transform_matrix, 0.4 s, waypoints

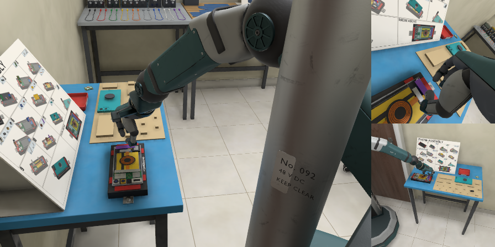R 156 700 50, -6 3 -100, 25 97 1, 12, tips 17 28 106, 17 66 108, 6 43 74. Base. Camera -253 110 542, 63 57 -53, 69 -73 3
matrix: -0.967 0.247 -0.062 0.156 0.246 0.969 0.028 0.700 0.067 0.012 -0.998 0.050; gripper: 0.012; thumb: 0.017 0.028 0.106; index: 0.017 0.066 0.108; middle: 0.006 0.043 0.074
base: 0.000 0.000 0.000

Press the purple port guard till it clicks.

matrix: -0.987 0.160 0.002 0.157 0.160 0.987 -0.006 0.697 -0.003 -0.006 -1.000 0.054
